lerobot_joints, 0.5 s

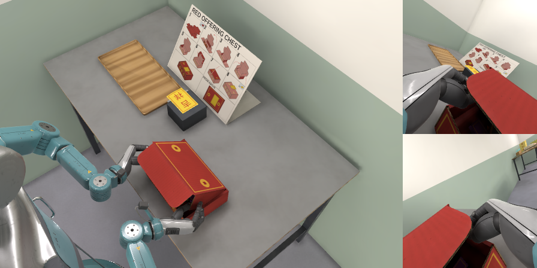R joints 43 30 -80 113 -36 -94 170, 519 -120 120, 88 37 -31, 39 -92 1, 0, tips 15 39 124, 23 54 126, 5 53 125. L joints 42 29 -80 112 -36 -95 169, 517 117 117, 88 -35 -32, -38 -93 -1, 0, tips 18 -39 124, 26 -55 127, 4 -53 125. Torso joints 294. Base. Camera 268 -492 1173, 33 46 -83, 80 -60 -1
{"right_j1.pos": 42.8, "right_j2.pos": 30.0, "right_j3.pos": -80.0, "right_j4.pos": 112.8, "right_j5.pos": -36.3, "right_j6.pos": -93.8, "right_j7.pos": 169.9, "right_grip.pos": 0, "right_thumb_x.pos": 15.5, "right_thumb_y.pos": 38.7, "right_thumb_z.pos": 123.8, "right_index_x.pos": 22.8, "right_index_y.pos": 53.6, "right_index_z.pos": 126.4, "right_middle_x.pos": 4.7, "right_middle_y.pos": 52.9, "right_middle_z.pos": 125.2, "left_j1.pos": 42.5, "left_j2.pos": 28.6, "left_j3.pos": -79.9, "left_j4.pos": 111.9, "left_j5.pos": -36.3, "left_j6.pos": -95.1, "left_j7.pos": 169.2, "left_grip.pos": 0, "left_thumb_x.pos": 18.1, "left_thumb_y.pos": -39.3, "left_thumb_z.pos": 123.8, "left_index_x.pos": 26.2, "left_index_y.pos": -55.3, "left_index_z.pos": 126.7, "left_middle_x.pos": 4.0, "left_middle_y.pos": -52.6, "left_middle_z.pos": 124.6, "t1.pos": 293.9, "forward.pos": 0.0, "left.pos": 0.0, "turn_left.pos": 0.0}

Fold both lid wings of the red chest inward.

{"right_j1.pos": 42.5, "right_j2.pos": 30.1, "right_j3.pos": -80.1, "right_j4.pos": 112.5, "right_j5.pos": -35.9, "right_j6.pos": -92.3, "right_j7.pos": 170.0, "right_grip.pos": 0, "right_thumb_x.pos": 16.6, "right_thumb_y.pos": 59.0, "right_thumb_z.pos": 115.3, "right_index_x.pos": 19.6, "right_index_y.pos": 35.4, "right_index_z.pos": 118.6, "right_middle_x.pos": 4.8, "right_middle_y.pos": 49.0, "right_middle_z.pos": 123.4, "left_j1.pos": 42.3, "left_j2.pos": 28.6, "left_j3.pos": -79.6, "left_j4.pos": 112.0, "left_j5.pos": -35.8, "left_j6.pos": -93.3, "left_j7.pos": 168.9, "left_grip.pos": 0, "left_thumb_x.pos": 16.8, "left_thumb_y.pos": -48.1, "left_thumb_z.pos": 120.7, "left_index_x.pos": 22.7, "left_index_y.pos": -45.1, "left_index_z.pos": 123.5, "left_middle_x.pos": 4.4, "left_middle_y.pos": -51.4, "left_middle_z.pos": 124.4, "t1.pos": 293.7, "forward.pos": 0.0, "left.pos": 0.0, "turn_left.pos": 0.0}
